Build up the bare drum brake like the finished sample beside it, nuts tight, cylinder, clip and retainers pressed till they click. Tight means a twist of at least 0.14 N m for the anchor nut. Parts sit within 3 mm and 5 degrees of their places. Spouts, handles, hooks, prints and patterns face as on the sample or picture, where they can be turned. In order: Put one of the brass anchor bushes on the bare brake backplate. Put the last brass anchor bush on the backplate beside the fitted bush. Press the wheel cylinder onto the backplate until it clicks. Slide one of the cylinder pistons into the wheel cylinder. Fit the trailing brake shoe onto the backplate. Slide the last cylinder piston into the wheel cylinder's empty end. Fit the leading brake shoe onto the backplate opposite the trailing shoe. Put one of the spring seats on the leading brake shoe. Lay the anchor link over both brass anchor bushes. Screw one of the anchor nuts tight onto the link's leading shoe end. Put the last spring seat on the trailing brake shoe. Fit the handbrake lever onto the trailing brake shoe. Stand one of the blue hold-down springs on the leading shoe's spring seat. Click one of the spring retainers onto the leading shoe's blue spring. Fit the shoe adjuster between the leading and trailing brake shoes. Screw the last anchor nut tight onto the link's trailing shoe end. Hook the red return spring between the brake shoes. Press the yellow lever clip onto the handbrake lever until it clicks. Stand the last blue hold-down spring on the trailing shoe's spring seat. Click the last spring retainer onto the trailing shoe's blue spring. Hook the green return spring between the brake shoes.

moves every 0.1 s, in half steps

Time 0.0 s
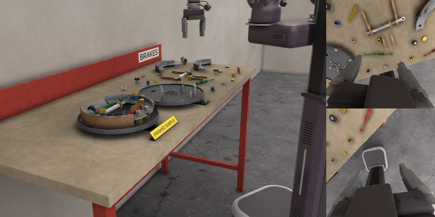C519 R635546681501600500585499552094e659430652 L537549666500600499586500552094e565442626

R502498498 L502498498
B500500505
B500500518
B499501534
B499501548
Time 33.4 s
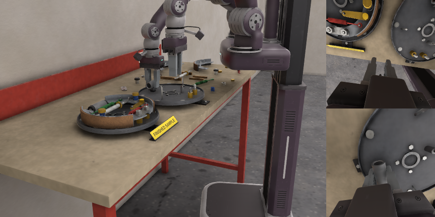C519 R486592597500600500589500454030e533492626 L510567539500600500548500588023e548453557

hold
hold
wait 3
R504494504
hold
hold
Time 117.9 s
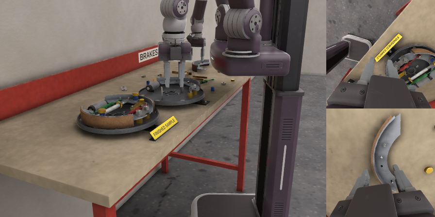C519 R548593739500600500592500461063e558480697 L507566499500600501400500494032e540452523

R505530511
R502532502
R500530498
R500522498
R502514498
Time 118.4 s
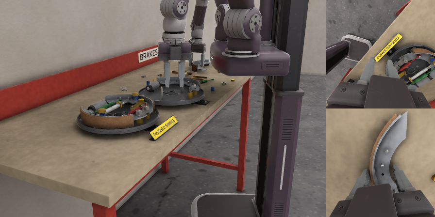C519 R549601740500600500592500461063e558486701 L507566499500600501400500494032e540452523

R502506498
hold
hold
R500498498500500500460
R500498498500500500460
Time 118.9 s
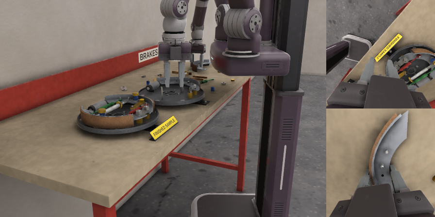C519 R549602740500600500592500461048e558487701 L507566499500600501400500494032e540452523

R500498500500500500460
R502498498500500500490
R502498498502500500490
R500498498502500500490
hold
R500498498500498502500
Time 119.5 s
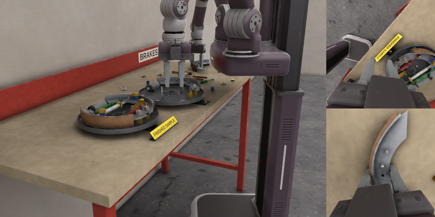C519 R549602740501600500592499460046e558487701 L507566499500600501400500494032e540452523

hold
hold
hold
R500478498
R497456490500498500500
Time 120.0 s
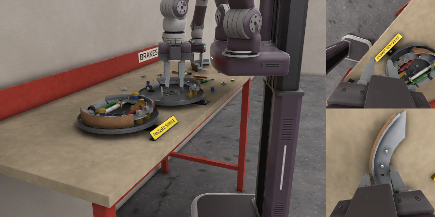C519 R549600740500600499592499461045e558486700 L507566499500600501400500494032e540452523

R485446464502492498500
R470448435502482498500
R460454412500476500500
R455464399498474500500
R454476395498474500500
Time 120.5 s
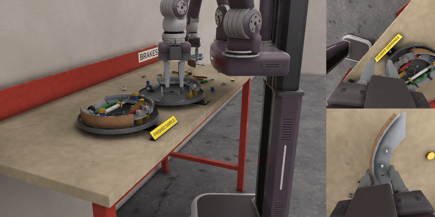C519 R538589719501600501598499479045e553472687 L507566499500600500400500494032e540452523

R454482393498472500500
R454482393498472500500
R456482393498472500500
R456484391498472500500
R458484392498472500500
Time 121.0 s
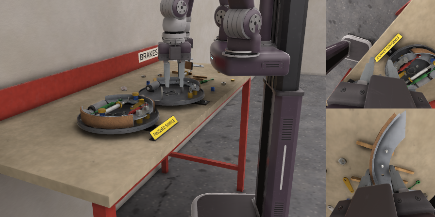C519 R525586690501600501600499506045e545465670 L507566499500600500400500494032e540452523

R460482390498472500500
R462480390498472502500
R464478390498472502500
R466478390498472500500
R466478390498472500500
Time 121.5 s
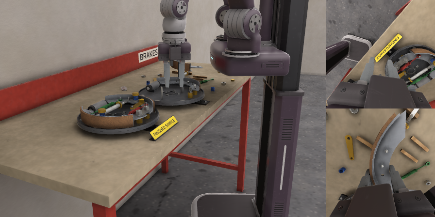C519 R514582660501600501595499532045e540461651 L507566499500600500400500494032e540452523

R468480388498472500500
R473480387498472502500
R473480387498472502500
R475482387498472500500
R475484387498470500500
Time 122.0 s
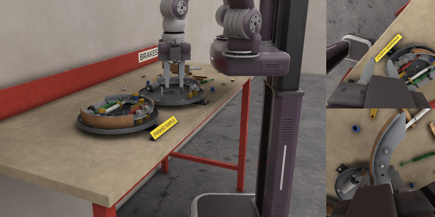C519 R507579632500600501584499554045e538459634 L507566499500600501400500494032e540452523

R479488385498470500500
R481490384498472500500
R483492386498472500500
R483492386498472502500
R483492384498472502500
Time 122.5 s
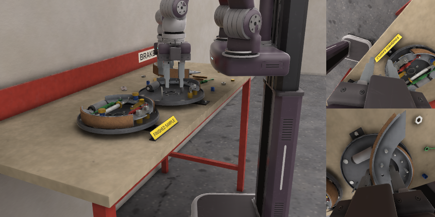C519 R500579597500600501564499576045e536463617 L507566499500600501400500494032e540452523

R485492384498472500500
R485492384498472500500
R487492388498472500500
R491498405498476500500
R493506427498482502500
